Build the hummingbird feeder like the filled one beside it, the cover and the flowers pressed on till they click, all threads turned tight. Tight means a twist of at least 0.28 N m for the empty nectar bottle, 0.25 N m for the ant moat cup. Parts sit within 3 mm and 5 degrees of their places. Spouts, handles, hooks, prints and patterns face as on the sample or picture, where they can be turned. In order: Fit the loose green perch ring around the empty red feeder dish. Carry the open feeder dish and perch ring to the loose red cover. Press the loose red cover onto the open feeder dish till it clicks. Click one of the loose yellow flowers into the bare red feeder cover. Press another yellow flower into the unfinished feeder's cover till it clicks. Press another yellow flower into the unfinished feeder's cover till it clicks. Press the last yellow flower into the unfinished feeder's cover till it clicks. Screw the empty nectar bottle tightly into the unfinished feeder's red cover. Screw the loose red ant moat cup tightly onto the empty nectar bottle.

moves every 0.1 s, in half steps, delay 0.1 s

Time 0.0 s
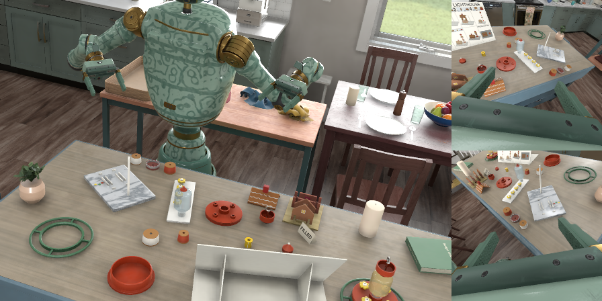C529 R411699691549554431419499442110e360709785 L558686669434543438434505575110e580715750

hold
B500501497
B501503489
B502506478
B504509466
B505512455
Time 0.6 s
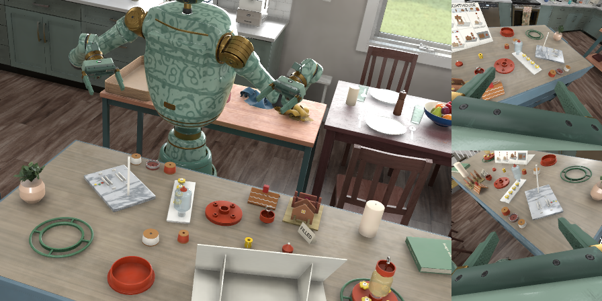C529 R409699693546554429416499445110e361709787 L554686665432543441437505577110e580715746

B506515444
B506517437
B507519431
B508520424
B509521419
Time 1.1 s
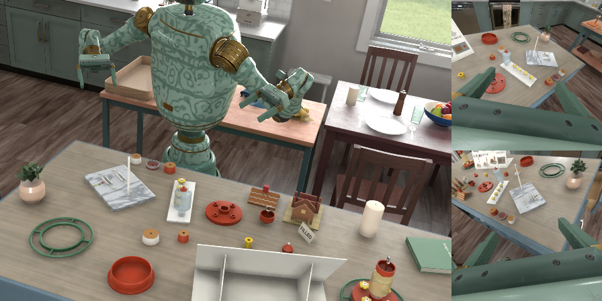C529 R398699704529554421406499465110e371709805 L534686645421543457455505589110e578715721

B509522417
B509522418
B509521419
B509521421
B508519427
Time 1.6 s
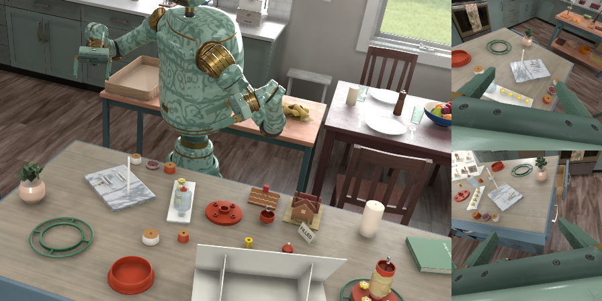C529 R388699722505554416400499494110e391709826 L500686625411543483483505598110e564715685

B507518432
B506516440
B505514449
B504511458
B503508469
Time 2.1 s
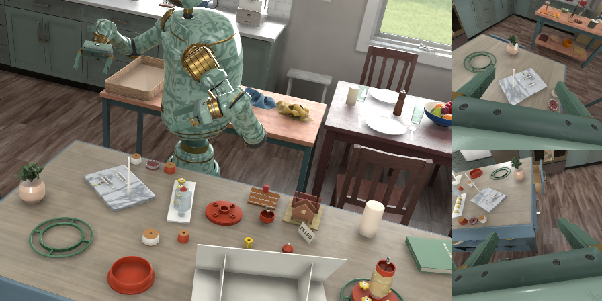C529 R383699736486554417401499516110e411709838 L472686618410543502505505600110e546715661

B502505482
hold
hold
hold
hold
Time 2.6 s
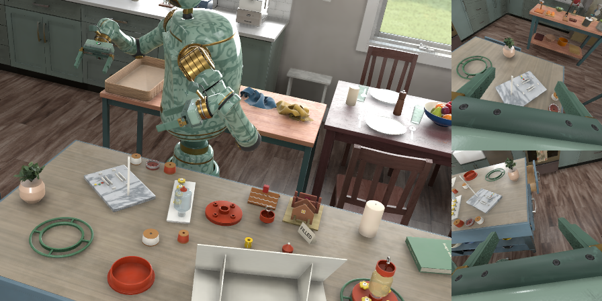C529 R383699740482554417402499520110e416709841 L466686617410543506510505599110e541715655

hold
L499500498500500500460
L488500491499502498460
L474500480501504497460
L458504464501506495460
L445510454500508493460
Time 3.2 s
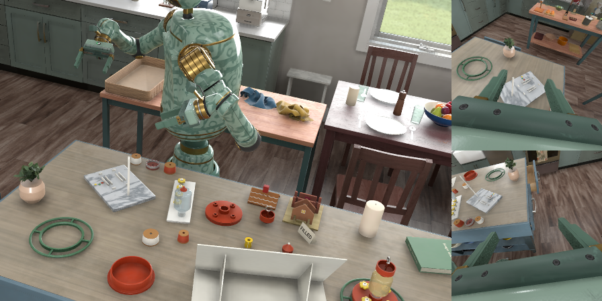C529 R383699740482554417402499520110e416709841 L463686615411544508511505599068e540714652

L430522444499510491478
L421538437498510489500
L423558436497510488500
L428574441497512488500
L433586446497512488500e457488455
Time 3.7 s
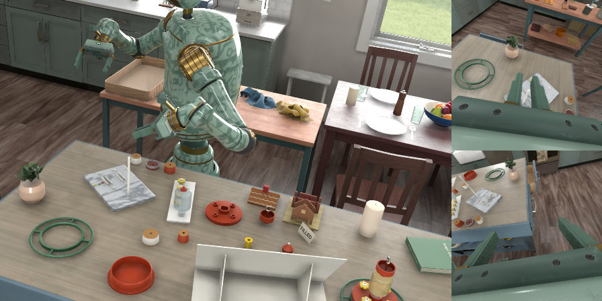C529 R383699740482554417402499520110e416709841 L445694601416551516521504598016e533707635

L438594451497512488500
L441596451497512488500
L441596451497510488500
L441594451496510489500
L441596451497512490500
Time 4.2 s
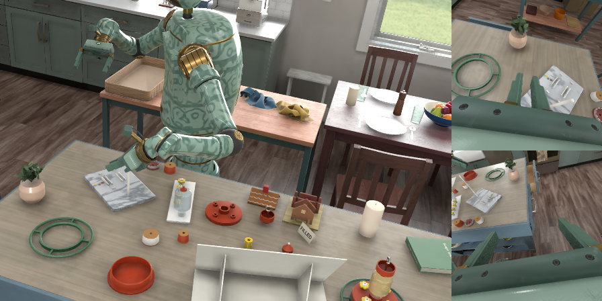C529 R383699740482554417402499520110e416709841 L429717588424560525532502595016e521703623

L442594453497512490500e417488461
L446588455497510490500e407492469
L453574463497508490500
L460560468498506492500
L472544477499504494500
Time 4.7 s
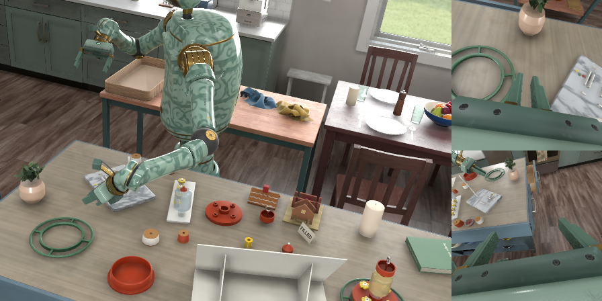C529 R383699739482554418402499520110e416709841 L415740576432567531542501591016e500699613

L480528486498504497500
L490514494
hold
hold
hold
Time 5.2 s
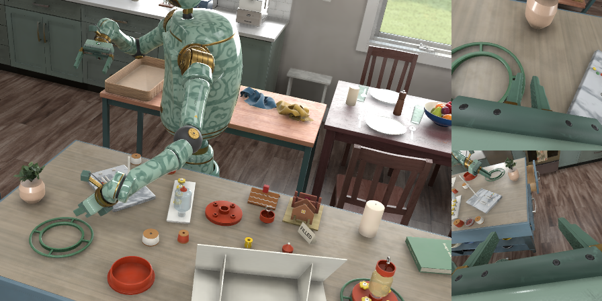C529 R383699740482554417402499520110e416709841 L410747572435569532544500590016e489698612

L502502499
L502506499
L502508499
L502510499
L503510501
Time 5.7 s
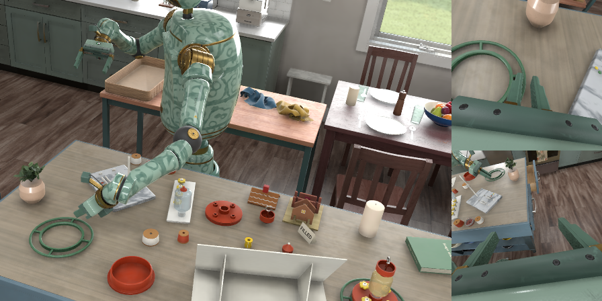C529 R383699740482554417402499520110e416709841 L411748572435569532544500590016e488699612

L503510501
L502510499
L502510499
L501510502
L501508502
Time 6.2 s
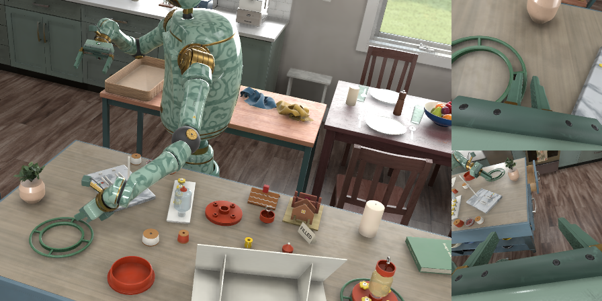C529 R383699740482554417402499520110e416709841 L411751571435569532544500590016e487699613

L500510500
L500510500
L500510500
L502508499
L502508499
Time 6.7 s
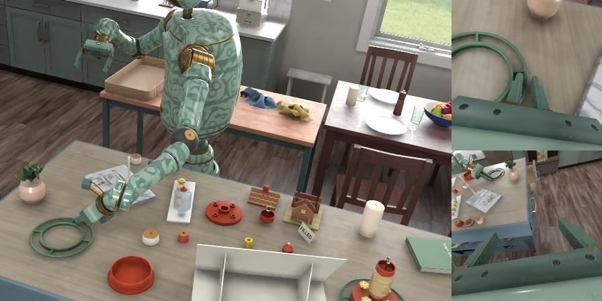C529 R383699740482554417402499520110e416709841 L411754572435569532544500590016e486700613

L501510502
L501510502
L500500500
hold
hold
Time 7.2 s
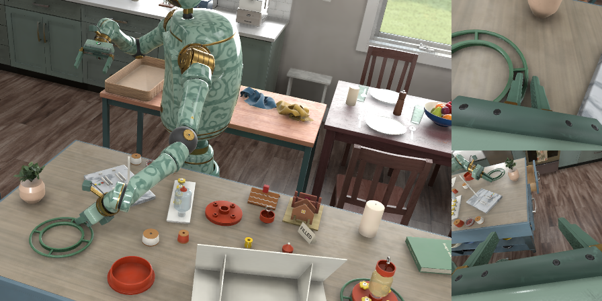C529 R383699740482554417402499520110e416709841 L411755571435569532544500590016e485700613

hold
hold
hold
L501498502500500500484
hold
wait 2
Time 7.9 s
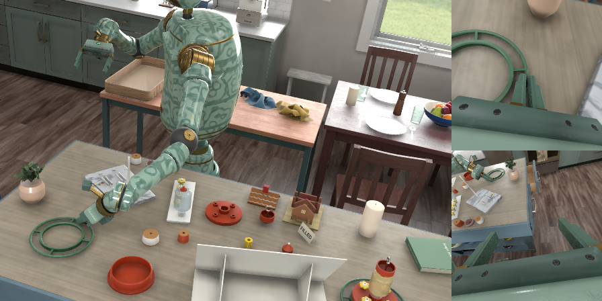C529 R383699740482554417402499520110e416709841 L411755572435569532544500590006e485701613

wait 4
L502496499
hold
hold
hold
L500482500
L501464497500498500500
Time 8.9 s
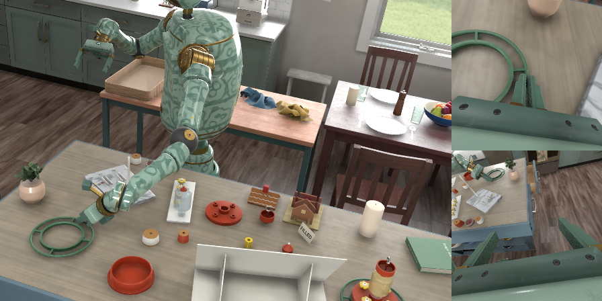C529 R383699740482554417402499520110e416709841 L411755571435569532544500590006e485700613

L506448490500490500500
L508444479500476500500
L514454461500458500500
L518470448500444500500e555514511
L523478440500436500500e550522517
